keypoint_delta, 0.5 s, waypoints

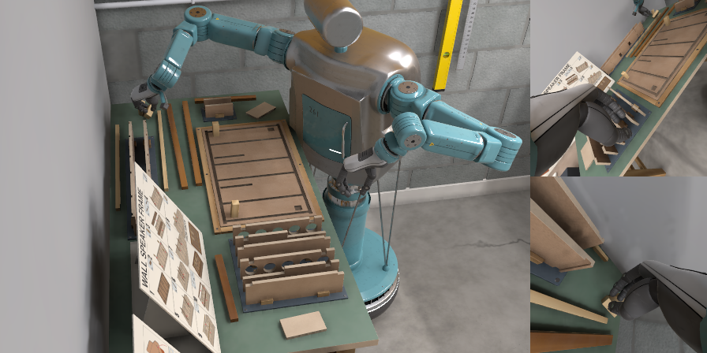R -380 1136 1850, 10 88 46, -98 1 19, 9, tips 14 35 123, 23 57 124, 4 62 126. L 235 1024 1280, 0 100 0, 100 0 -8, 21, tips 15 -29 124, 21 -65 125, 4 -65 126. Base. Camera 1197, 0 61 79, 100 -1 0

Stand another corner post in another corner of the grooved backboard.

R663494370458497517453503481t501497501i499503501m500499500 L500500500496500500505500499t500499499i500500500m500500500 B500500500
